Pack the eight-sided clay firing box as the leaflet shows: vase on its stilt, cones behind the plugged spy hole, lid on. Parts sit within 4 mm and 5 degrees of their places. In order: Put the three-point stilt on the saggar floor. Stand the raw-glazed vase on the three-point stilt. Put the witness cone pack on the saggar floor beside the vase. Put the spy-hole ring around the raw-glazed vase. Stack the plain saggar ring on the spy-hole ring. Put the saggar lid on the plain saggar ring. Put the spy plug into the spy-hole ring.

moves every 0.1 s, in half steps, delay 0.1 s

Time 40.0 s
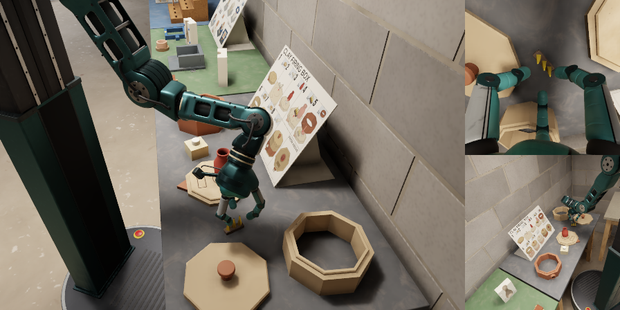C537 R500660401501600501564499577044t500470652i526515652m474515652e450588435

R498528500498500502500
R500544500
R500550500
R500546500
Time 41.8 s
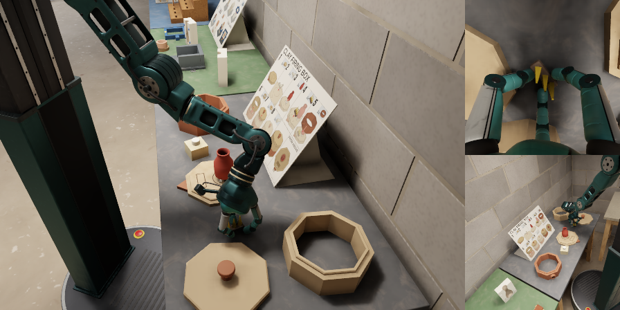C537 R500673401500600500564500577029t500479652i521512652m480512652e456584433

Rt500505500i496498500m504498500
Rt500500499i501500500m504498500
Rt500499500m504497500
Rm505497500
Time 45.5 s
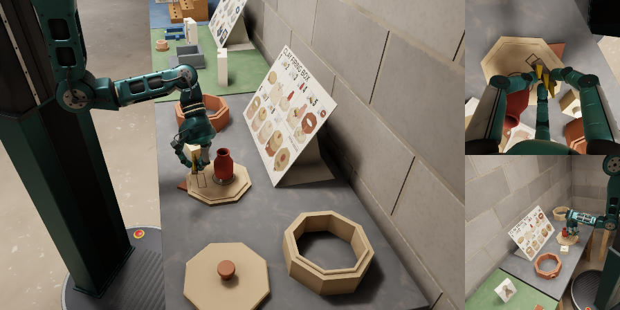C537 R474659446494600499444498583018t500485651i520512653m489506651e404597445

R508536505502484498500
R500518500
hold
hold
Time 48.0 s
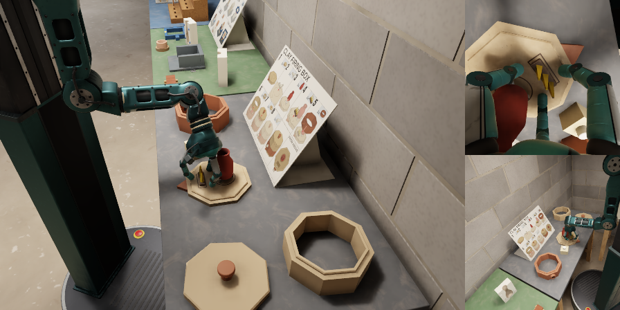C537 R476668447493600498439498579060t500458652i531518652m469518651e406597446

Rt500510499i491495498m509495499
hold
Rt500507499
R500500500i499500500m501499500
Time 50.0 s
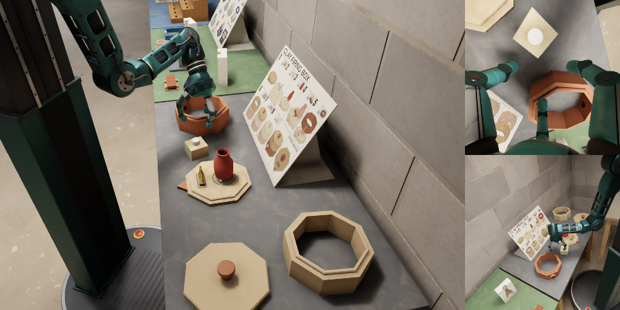C537 R470651504495600499437497578083t500450652i543525652m457525652e424595464

R495492608504498496500
R493488606502500494500
R494492594
R495500578500500496500
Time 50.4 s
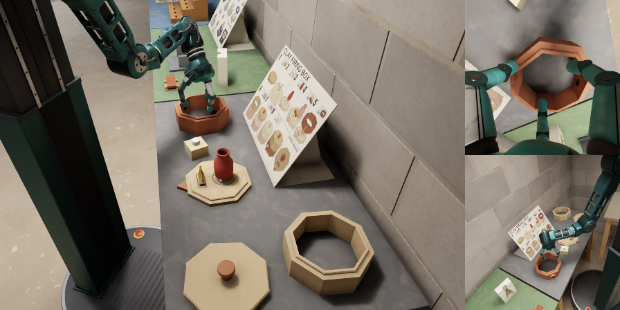C537 R469649525498600500437499577083t500450652i543525652m457525652e429589480

R497512550500500496500
R496518524
R498516506
hold
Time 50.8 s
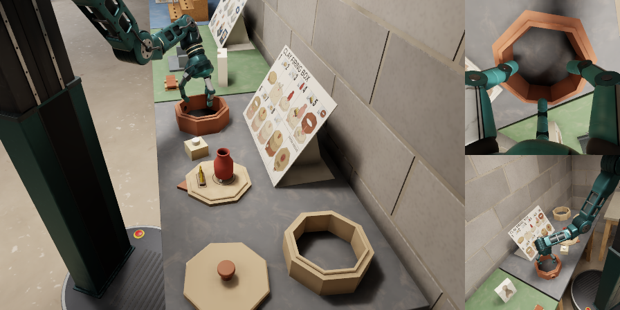C537 R468652533500600500437500577083t500450652i543525652m457525652e430586487

hold
hold
hold
hold
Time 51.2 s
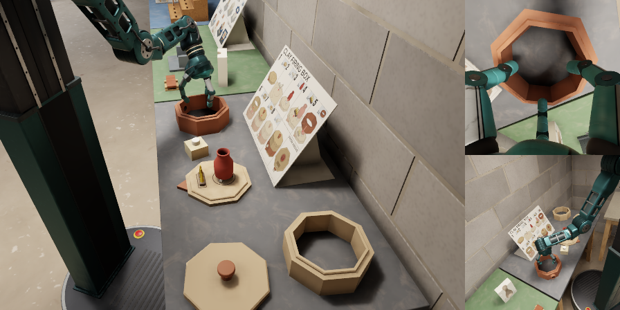C537 R468652532500600500437500577083t500450652i543525652m457525652e430586487

R502500500
hold
hold
hold
R500512500
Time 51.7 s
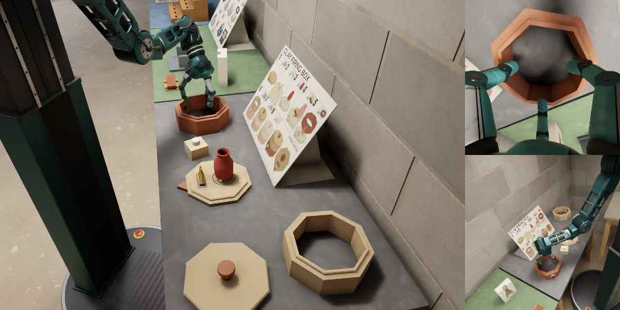C537 R469652532500600500437500577083t500450652i543525652m457525652e430586487

R502528498
R502542498
R500546500
R500538500
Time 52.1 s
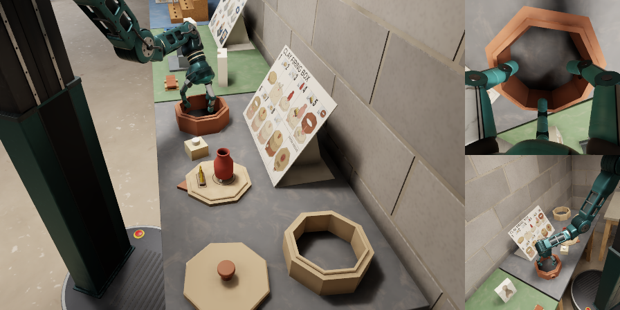C537 R469659532500600500437500577083t500450652i543525652m457525652e431585488

R500526502
R500512500
hold
hold
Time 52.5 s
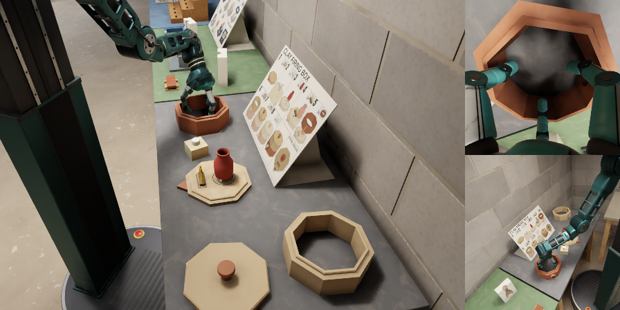C537 R469663532500600500437500577083t500450652i543525652m457525652e431584489

R500500500
R500502500t500497500i503502500m498501500
R500508502t500492500i508504500m493504500
R500514500t500487500i512507500m488507500
R498514500t500483500i515509500m485509500
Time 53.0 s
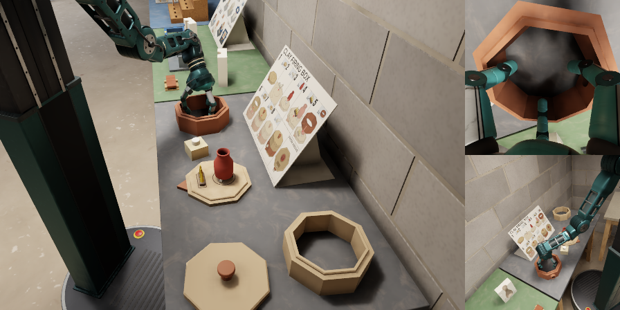C537 R469664532500600500437500577092t500445652i547527653m453527652e432584490

R500510500t500482500i516509500m484509500
R500506502t500486500i515509499m484509499
R500508502t500488500i516509498m483510498
Rt500487498i517510496m482511496
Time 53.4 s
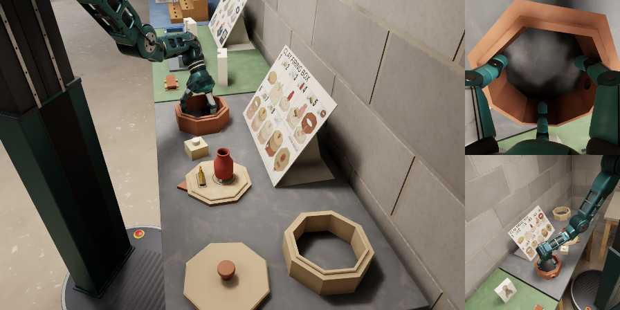C537 R469665532500600500437500577113t500433654i555532655m445532655e432583491

R500510502t500485497i519511495m481511495
Rt500484495i520512493m479512493
Rt500481494i522512492m478513492
Rt500479493i523513491m476514490
Rt500477493i525514490m475515489
Ri526515489m473516488
Rt500476492i528516488m471517487
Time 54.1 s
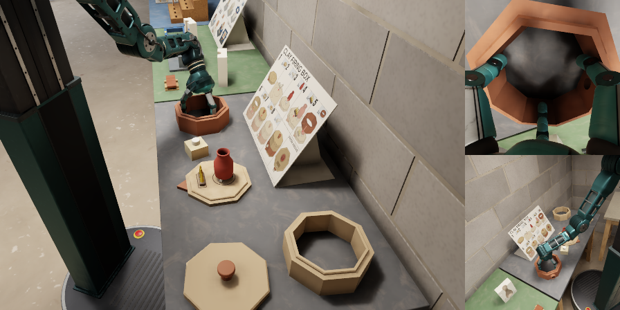C537 R469665532500600500437500578116t500432654i557533656m444533656e432583491

Rt500475491i529517486m469518486
R500506500t500474491i531518486m468519485
R500488500500500500500t500473490i532519484m466520483
R500466500t500472490i534519483m465520482
R502444502i535520482m463521481
R500434502t500471489i536521481m462522480
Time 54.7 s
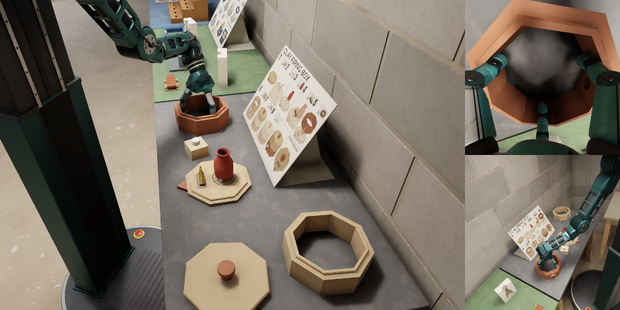C537 R469662533500600500437500578116t500432654i557533656m443533656e431585488

R498446498t500470488i538522479m460523478
R498462498t500469488i539523478m459523477
R500478500t500468488
Rt500467487m459524477
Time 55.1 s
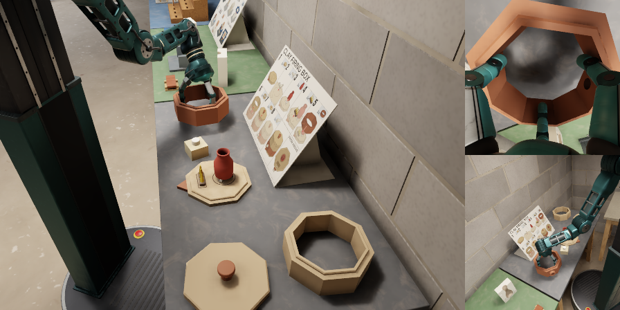C537 R469654532500600500437500578117t500432654i557533655m443533656e430586487

Ri540523478
Rm458524477
R498492498t500466486i540523477
Rt500465486i540523477m458524476
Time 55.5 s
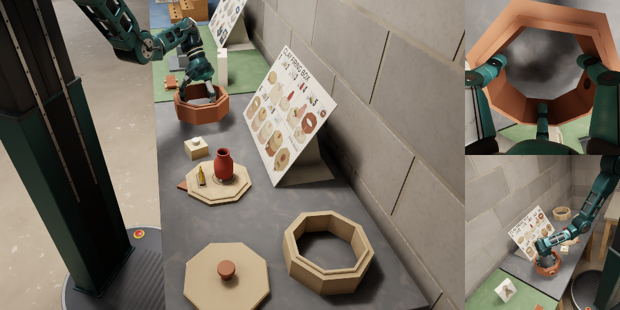C537 R469654533500600500437500578117t500432654i558533656m443533656e430586487

Ri541523477m458524476
Rt500464485
R503490492502498500500
R506486476500494500500i541524476
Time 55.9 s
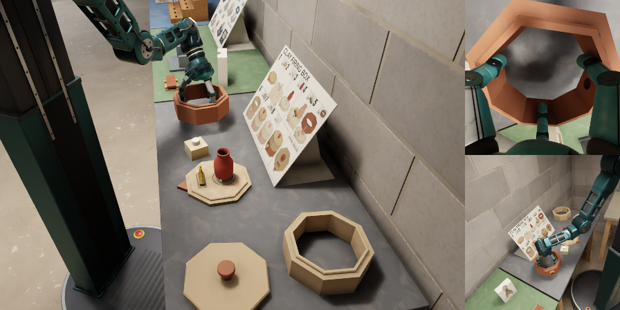C537 R469653532500600500437500577118t500432653i558533655m442533656e430586486

R509480450500490500500m457525475
R515468425500484500500i542524476
R520458405500482500500
R523454397500480500500
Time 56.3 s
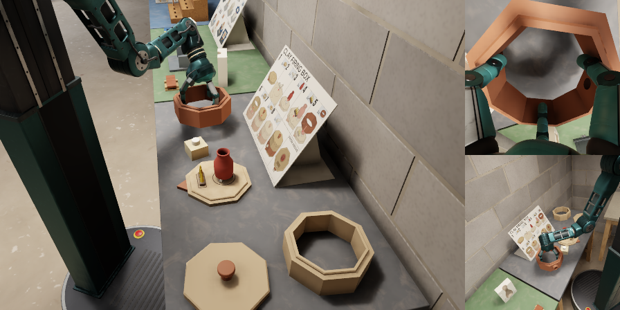C537 R472649519500600500429500570118t500432653i558533656m442533656e427592473

R521454397500478500500
R523454399500478498500
R523452399500480498500i542524475
R523452399500480498500
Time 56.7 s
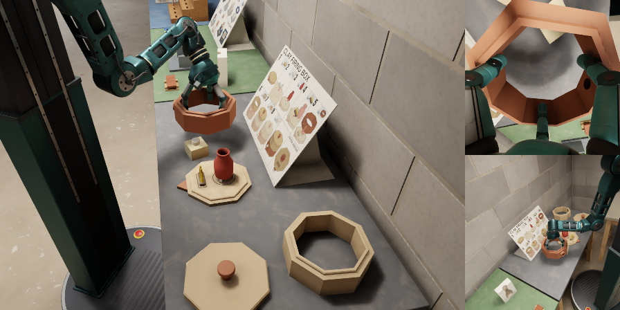C537 R477639495500600501417499556118t500432653i558534655m442533656e421597458

R523452399500480498500i543525475
R523454399500480500500m456525474
R523452397500480500500
R523452399500478498500
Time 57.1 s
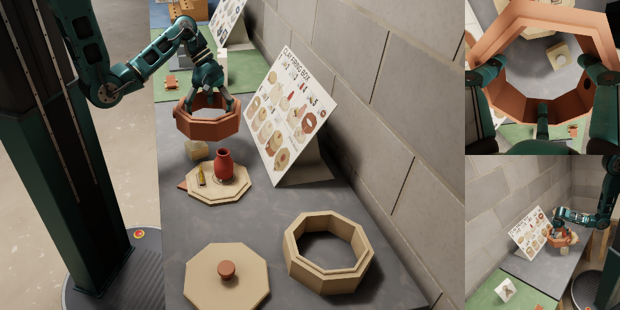C537 R481632476499600501411499545119t500432653i559534656m442533656e414598449

R523458397498478498500
R523470395498480498500
R520496401498480498500
R519534419498482498500
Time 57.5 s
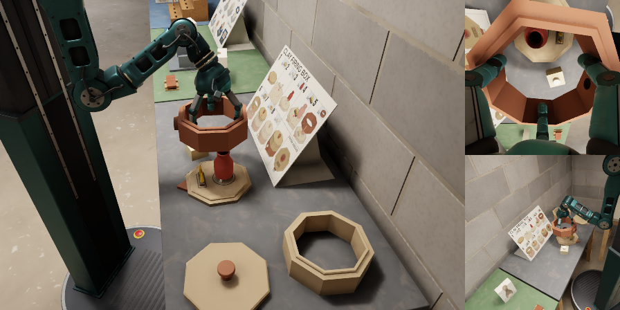C537 R486628455500600501405500530119t500432653i559534656m442533656e410598447

R512570445498484500500i541524475
R506592474500488500500
R500594494500492500500
R498586504500496500500
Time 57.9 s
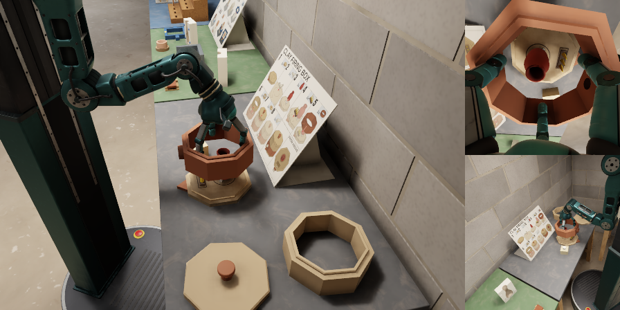C537 R487646447500600501402499520119t500432653i559534656m442533656e405597447

R498568504
R500546504500498498500
R500524502
R500504502500500500500
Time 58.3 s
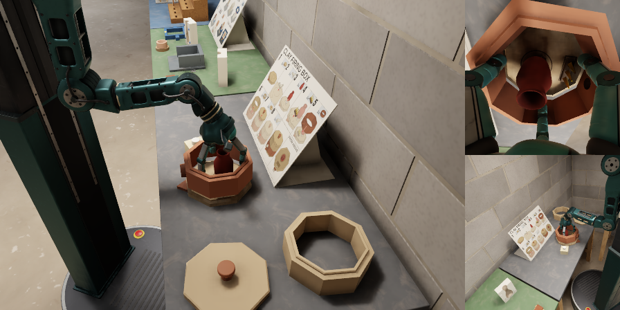C537 R487658447500600501402500519119t500432653i559534656m442533656e404597447

hold
R500492502i541523476
hold
hold
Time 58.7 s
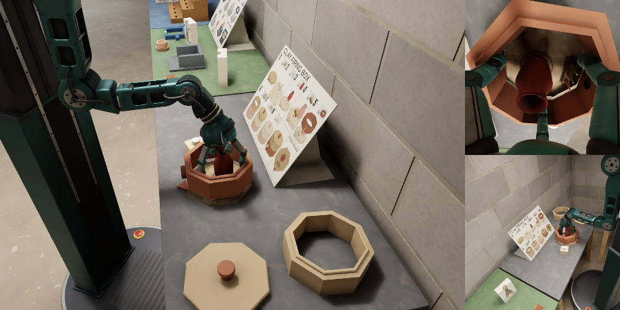C537 R487659448500600501402500519119t500432653i559534656m442533656e404597447

Ri540523476
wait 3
R498502500
R498510500
R496514500
R498508500
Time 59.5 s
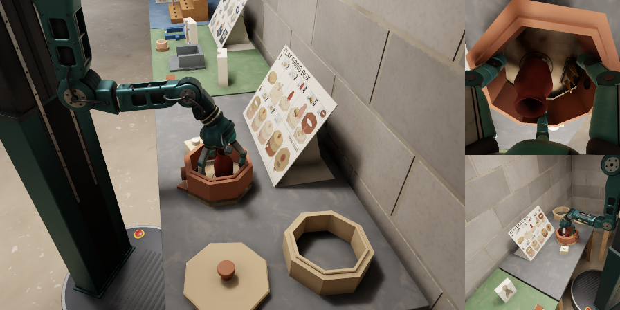C537 R487661448500600501402500519118t500432653i558534656m442533656e404597447

R498502500
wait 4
Rt500470489i531518484m467519483
Rt500501498i499499497m501500497
Rt500513497
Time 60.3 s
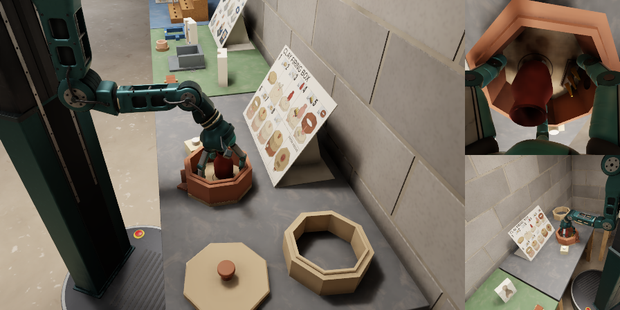C537 R487662448500600501402500519115t500432653i556532655m444532655e404597447

hold
Rt500511497i502502498m498502498
Rt500502500i501501498m499501498
Rt500496501i501501498m499501498
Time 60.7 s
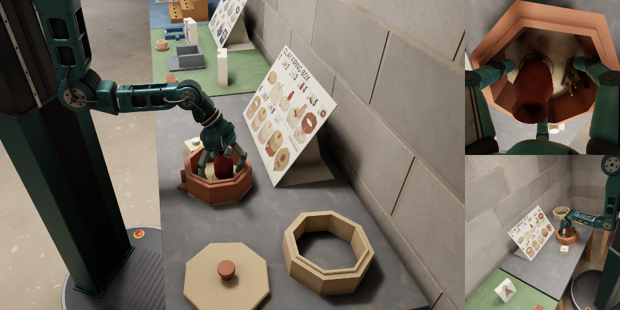C537 R487662447500600501402500519100t500446650i552530653m448530653e404597447

hold
hold
hold
R500480500
R502456500
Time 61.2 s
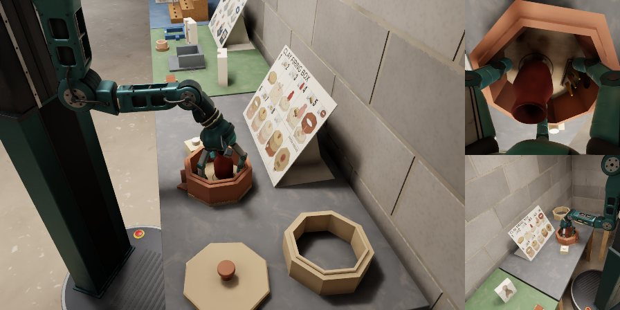C537 R487660447500600501402500519102t500441651i551530652m449530652e404597447

R506426498500502500500
R511408491500506500500t500498501
R526402476500510500500
R541408459500514500500
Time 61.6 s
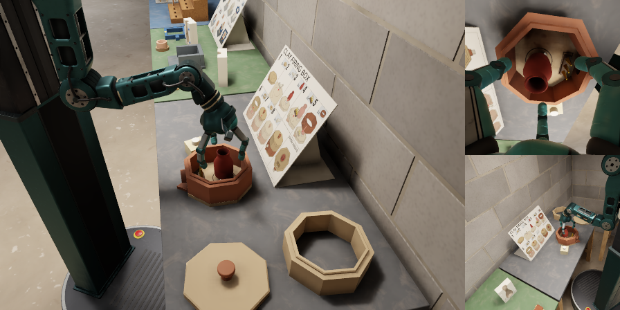C537 R490643445501600501403500523107t500439652i554531651m447531652e407598447

R558422444500516500500
R566436434500518502500
R573450429500518502500
R575456425500520502500
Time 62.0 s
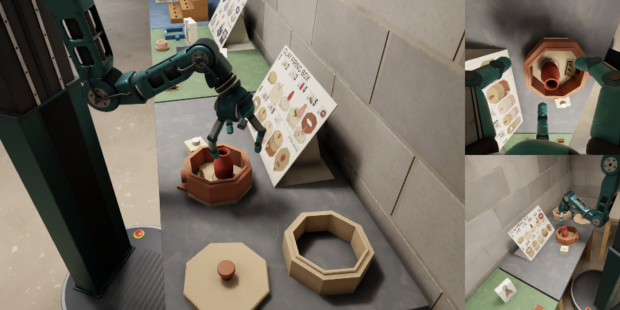C537 R502629433500600501406500535107t500439652i554531651m447531652e425597446

R575460425498520500500
R575458425498520500500
R575458425498520500500
R575458425498520500500
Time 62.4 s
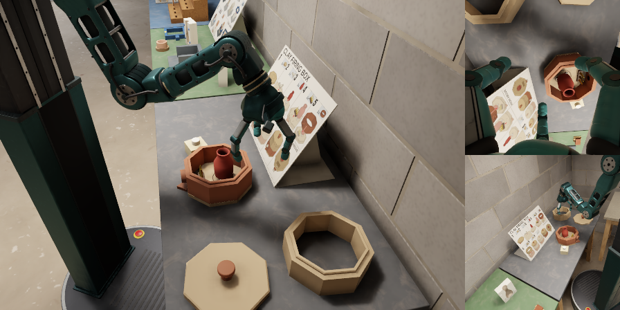C537 R518621417500600501412499548107t500439652i554531651m447531652e444591439

R575460425498518498500
R575460425498518498500
R575460425500520500500
R575458425500520500500
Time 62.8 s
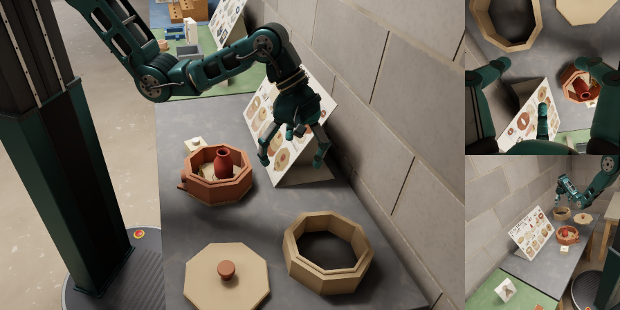C537 R535612399499600501421499561107t500439652i554531651m447531652e461580431

R575460425498520498500
R575466427498518498500
R566476434498516498500
R554486445498514498500
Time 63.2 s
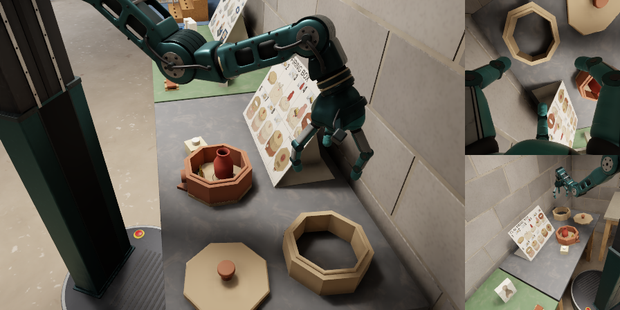C537 R548606386499600501428499569107t500439652i554531651m446531652e476563422

R534502466498510498500
R519510481
R506512494
hold
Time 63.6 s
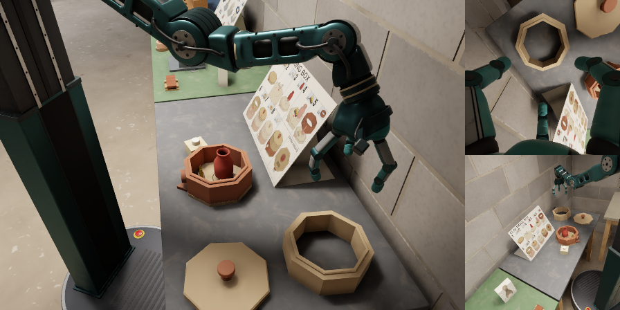C537 R553607381500600500431500573107t500439652i554531651m446531652e480555419

hold
hold
hold
hold
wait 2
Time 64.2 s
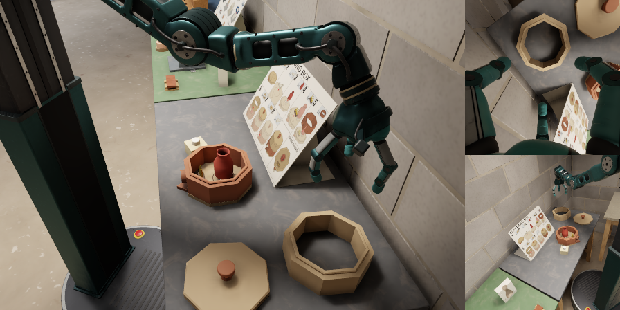C537 R553607381500600500431500572107t500439652i554531651m446531652e480556419

R498502500
R498510500e500512500
R500524500e500524500
R500536500e502536500
R502544500e500540500
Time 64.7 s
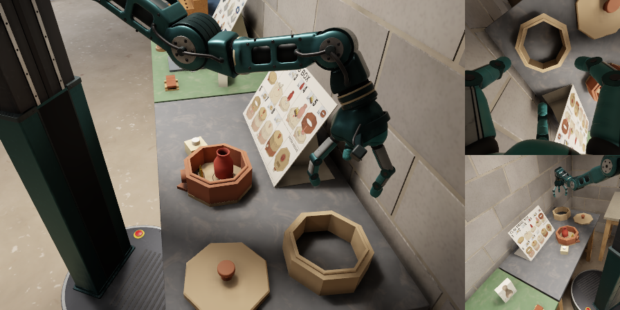C537 R553612381500600500431500572107t500439652i554531651m446531652e480560419

R500550500e500542500
R500548500e500540500
R500542500e500540500
R500538500e500540500
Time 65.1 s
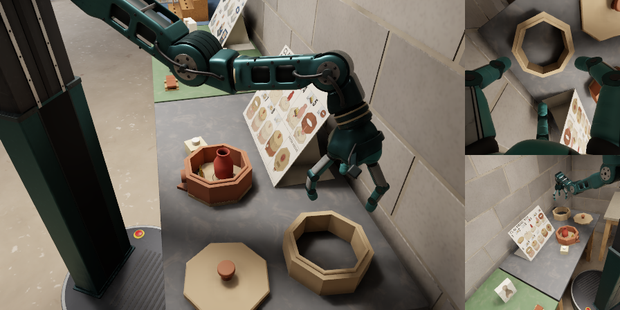C537 R553621381500600500431500572107t500439652i554531651m446531652e480568419

R500536500e500540500
R500540500e500540500
R500540500e500540500
R500538500e500540500
